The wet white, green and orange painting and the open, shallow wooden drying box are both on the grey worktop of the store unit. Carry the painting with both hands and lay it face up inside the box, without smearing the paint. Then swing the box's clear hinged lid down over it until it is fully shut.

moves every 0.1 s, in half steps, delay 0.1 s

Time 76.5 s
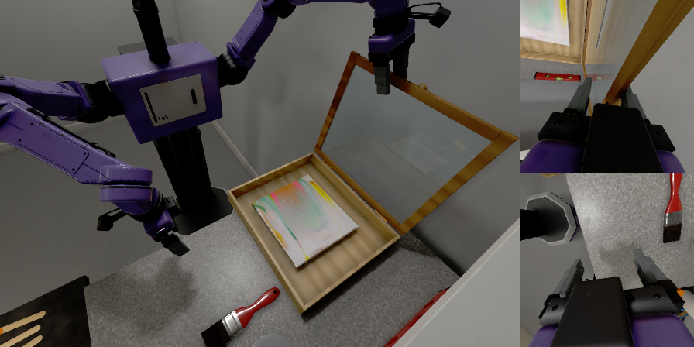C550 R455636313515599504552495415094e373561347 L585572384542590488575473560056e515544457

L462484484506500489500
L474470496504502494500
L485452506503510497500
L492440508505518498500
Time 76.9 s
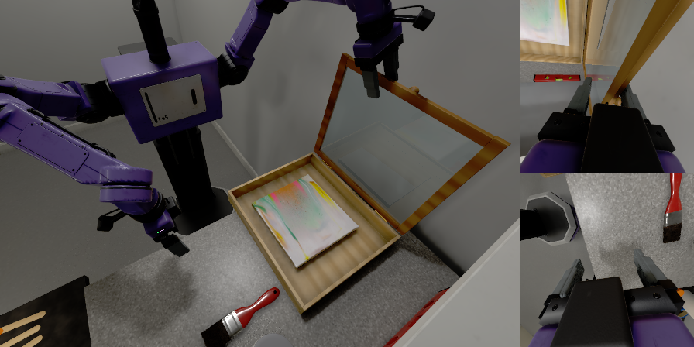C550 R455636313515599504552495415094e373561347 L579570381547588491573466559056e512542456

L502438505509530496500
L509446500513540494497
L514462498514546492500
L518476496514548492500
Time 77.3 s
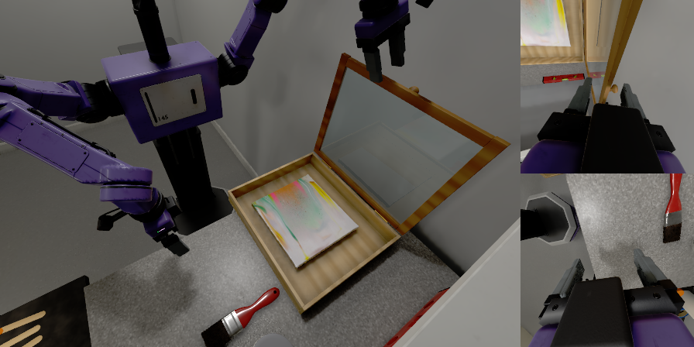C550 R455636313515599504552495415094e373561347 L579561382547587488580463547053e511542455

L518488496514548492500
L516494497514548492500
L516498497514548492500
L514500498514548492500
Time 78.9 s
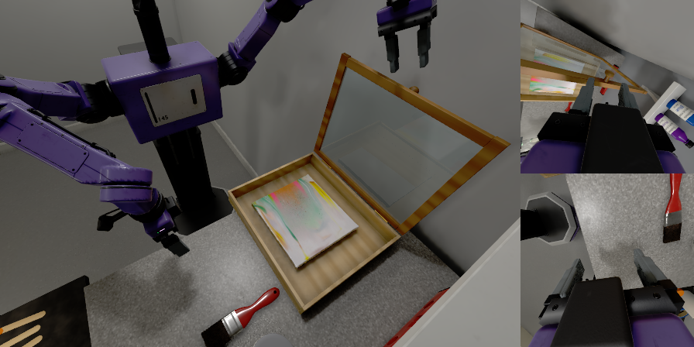C550 R455636313515599504552495415094e373561347 L589558379538586466562449440047e522548457

L511500500510536493500
L508500499508526494500
hold
L502500499502506499500
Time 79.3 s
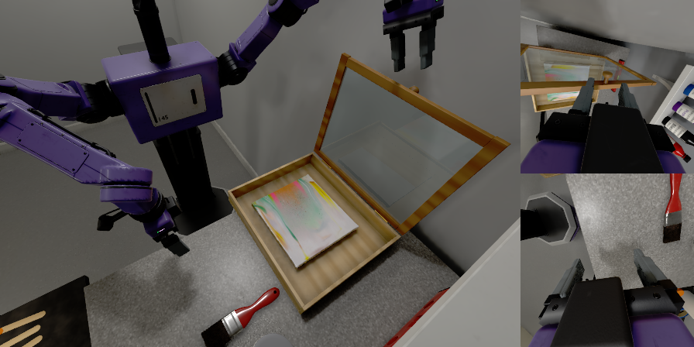C550 R455636313515599504552495415094e373561347 L591558379534587464547451426047e523549455

L500500500500502500500
hold
hold
hold
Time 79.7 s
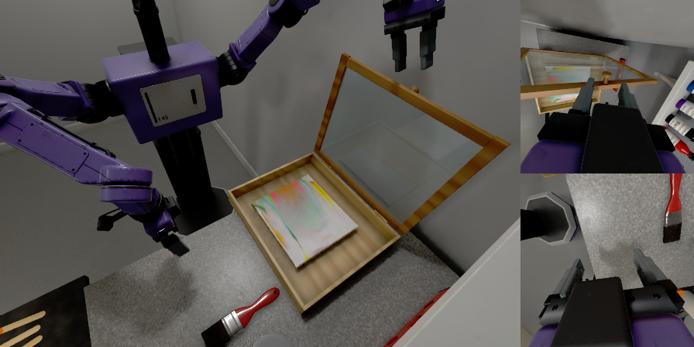C550 R455636313515599504552495415094e373561347 L591558379534587464545451425047e523550455

L505510498
L511524491
L518540486
L522550481
L522550480
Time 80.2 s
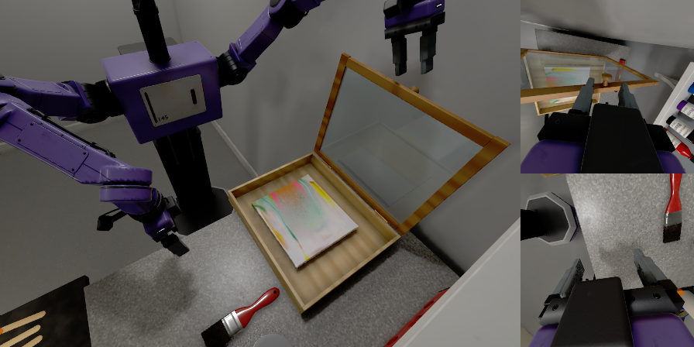C550 R455636313515599504552495415094e373561347 L592561378534587464545451425047e524550455

L520546480
L514540483
L511532486
L508522492
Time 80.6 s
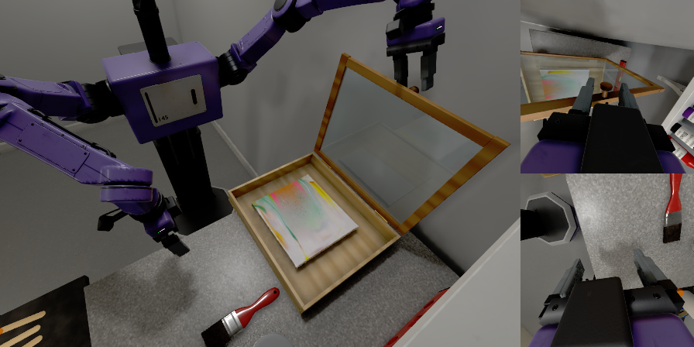C550 R455636313515599504552495415094e373561347 L596569375534587464545451425047e527553454

L505512496
hold
L500500500500500500497
hold
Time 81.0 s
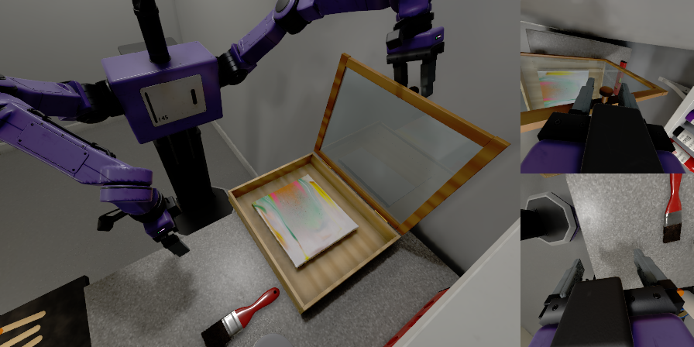C550 R455636313515599504552495415094e373561347 L596571374534587464545451425047e528554454

L498500501500500500497
L500500500
L500500500500500500497
hold
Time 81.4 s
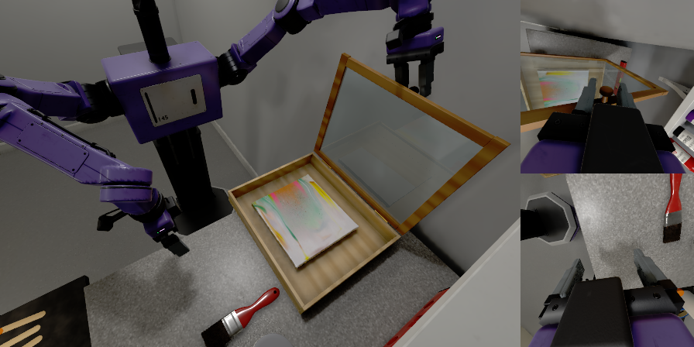C550 R455636313515599504552495415094e373561347 L596571374534587464545451425037e528554454

L500500500500500500497
hold
L498500501500500500497
hold
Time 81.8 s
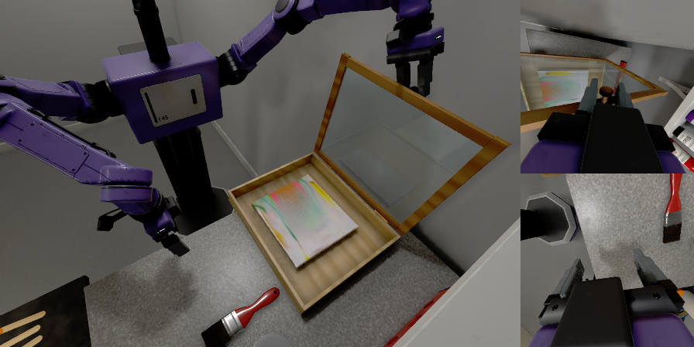C550 R455636313515599504552495415094e373561347 L596571374534587464545451425031e528554454

L500498500500500500497
hold
L500500500500500500497
hold
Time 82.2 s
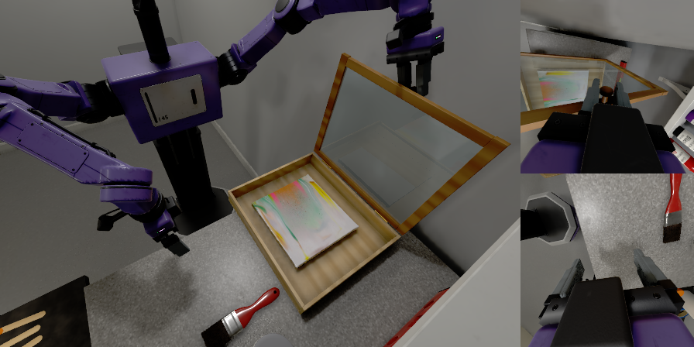C550 R455636313515599504552495415094e373561347 L596571374534587464545451425028e528554454

L500500500500500500497
hold
L500498500500500500497
hold
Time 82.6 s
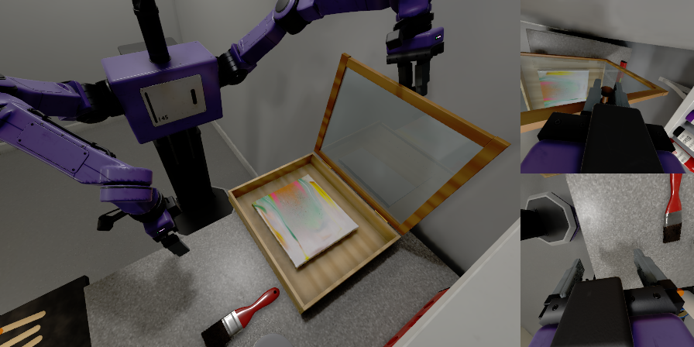C550 R455636313515599504552495415094e373561347 L596571374534587464545451425024e528554454

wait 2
L488498492498502501500
L471496484497506499500
L446496467497512497500
L425498454496516495500e481478522
L403504440495520493500e479476522
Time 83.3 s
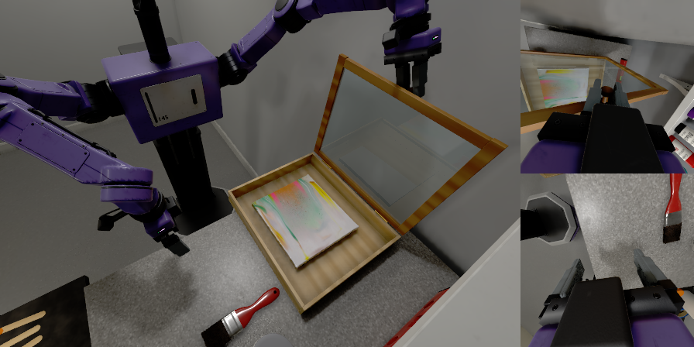C550 R455636313515599504552495415094e373561347 L593571372533587463543451424024e527553455

L389510433494524492500e479476522
L381518428493528490500e482482519
L379526429495530489500e483486512
L381534428497530488500e484488503
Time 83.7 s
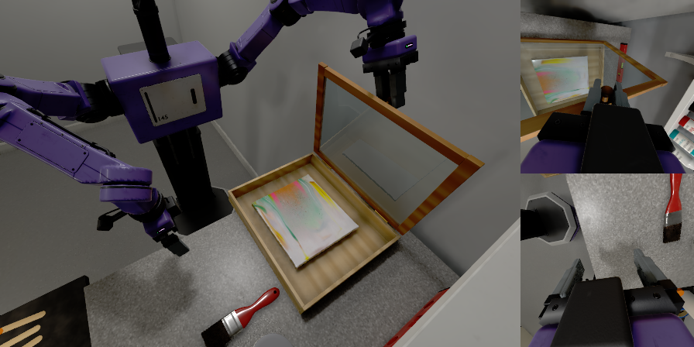C550 R455636313515599504552495415094e373561347 L575573360532584456529447421024e523549459

L381542430500532489500e486490493
L385552433501532488500e486492484
L388560434503534488500
L391568437506534484500
